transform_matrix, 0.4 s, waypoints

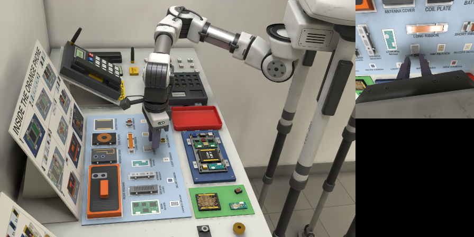R 618 266 37, 0 0 -100, 39 -92 0, 24. Base. Camera 538 1168 777, 1 -81 -58, -100 -7 7
matrix: 0.919 0.394 0.003 0.618 0.394 -0.919 -0.002 0.266 0.002 0.003 -1.000 0.037; gripper: 0.024
base: 0.000 0.000 0.000

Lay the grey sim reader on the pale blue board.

matrix: 0.652 0.758 0.003 0.564 0.758 -0.652 0.000 0.260 0.001 0.002 -1.000 0.047
